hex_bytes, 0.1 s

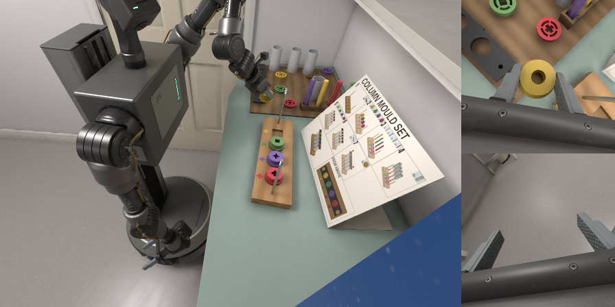R -374 1120 347, -81 37 -46, -32 39 87, 110. L 163 519 814, 56 76 32, 49 0 -87, 48. Base. Camera 1487, 2 74 67, 100 -2 0

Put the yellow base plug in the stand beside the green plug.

8008008008008008000007579067768258047E59D9800800800
